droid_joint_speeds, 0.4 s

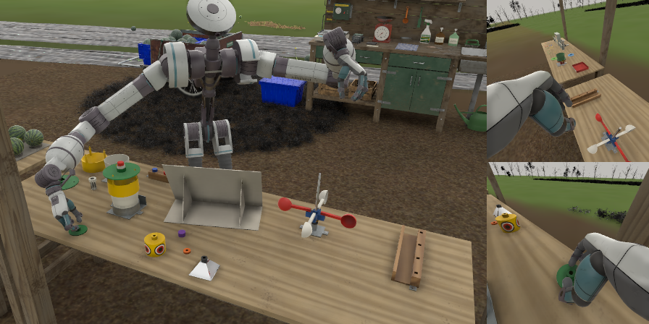R joints 22 59 1 65 99 -52 -18, 622 -709 21, 9 48 -87, 98 -19 0, 18, tips 24 31 133, 26 85 135, 8 54 93. L joints 93 63 -42 105 56 -98 79, 744 428 548, 26 -27 -93, -70 -71 1, 28, tips 21 -33 153, 30 -82 154, 6 -83 154. Torso joints 509. Base. Camera 2249 -465 1085, -86 25 -45, 28 96 1

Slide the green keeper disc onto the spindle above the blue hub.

[0.03, -0.03, -0.01, -0.05, -0.01, 0.00, -0.05, 0.85, 0.000, 0.000, 0.000, 0.000, 0.000, 0.000, 0.000, 0.000, 0.000, 0.00, 0.00, 0.00, 0.00, 0.00, 0.00, 0.00, 0.76, 0.000, 0.000, 0.000, 0.000, 0.000, 0.000, 0.000, 0.000, 0.000, 0.000, 0.000, 0.000, 0.000]
